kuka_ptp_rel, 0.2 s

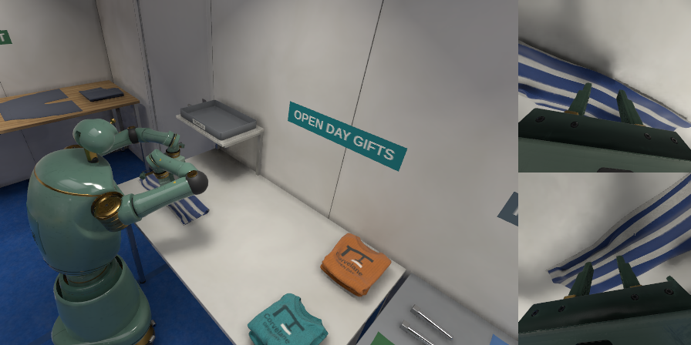R joints 125 25 -96 128 -116 101 -93, 419 -64 75, 15 0 -99, 29 96 4, 43. L joints 105 22 -77 100 134 -128 -39, 524 63 74, 1 0 -100, 30 -95 0, 47. Torso joints 155. Base. Camera -31 -1174 997, 56 60 -56, 76 -65 5

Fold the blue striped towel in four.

R: PTP_REL {A1 0.01, A2 -4.51, A3 -0.72, A4 -2.09, A5 -0.53, A6 -1.13, A7 -3.35}
L: PTP_REL {A1 -1.43, A2 -2.76, A3 1.09, A4 -1.94, A5 -0.99, A6 -1.18, A7 -5.80}
L: GRIP(44.1)
